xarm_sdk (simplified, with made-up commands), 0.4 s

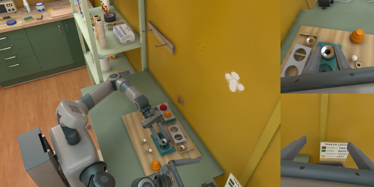R 421 -499 1229, 93 -22 -29, -25 -97 -5, 128. L 512 -104 934, 11 -71 -69, -99 -15 1, 39. Base. Camera 27 -756 2064, 35 65 -68, 85 -52 -5
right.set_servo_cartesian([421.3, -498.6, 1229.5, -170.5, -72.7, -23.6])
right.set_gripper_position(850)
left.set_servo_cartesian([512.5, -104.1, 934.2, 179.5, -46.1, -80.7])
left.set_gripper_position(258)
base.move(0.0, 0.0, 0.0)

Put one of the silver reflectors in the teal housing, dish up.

right.set_servo_cartesian([421.0, -497.4, 1230.1, -170.7, -72.8, -23.3])
left.set_servo_cartesian([513.1, -112.8, 921.3, 180.1, -46.4, -81.4])
left.set_gripper_position(219)
base.move(0.0, 0.1, 0.0)
